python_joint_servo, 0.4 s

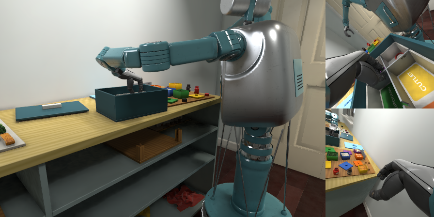R joints -3 147 -22 94 31 57 100, 499 -372 1042, -5 32 -95, 81 57 15, 48, tips 15 15 124, 21 78 126, 4 78 125. L joints 74 73 -63 83 128 -89 -91, 449 384 861, -3 -16 -99, 13 98 -16, 0, tips 15 -39 123, 24 -54 126, 6 -54 125. Torso joints 197. Base. Camera -266 1022 1068, 63 -73 -27, -75 -66 2
right.servo_j([-0.048, 2.565, -0.376, 1.639, 0.537, 1.000, 1.737])
right.gripper.move(0.048)
right.move_thumb(0.015, 0.015, 0.124)
right.move_index(0.021, 0.078, 0.126)
right.move_middle(0.004, 0.078, 0.125)
left.servo_j([1.288, 1.281, -1.093, 1.444, 2.238, -1.556, -1.595])
left.gripper.move(0.000)
left.move_thumb(0.015, -0.039, 0.123)
left.move_index(0.024, -0.054, 0.126)
left.move_middle(0.006, -0.054, 0.125)
torso.move(0.197)
base.move(0.000, 0.000, 0.000)

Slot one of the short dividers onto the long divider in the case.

right.move_thumb(0.016, 0.015, 0.124)
right.move_middle(0.004, 0.079, 0.125)
left.servo_j([1.307, 1.286, -1.080, 1.452, 2.241, -1.577, -1.569])
left.gripper.move(0.010)
left.move_thumb(0.015, -0.033, 0.124)
left.move_index(0.024, -0.061, 0.126)
left.move_middle(0.006, -0.061, 0.126)
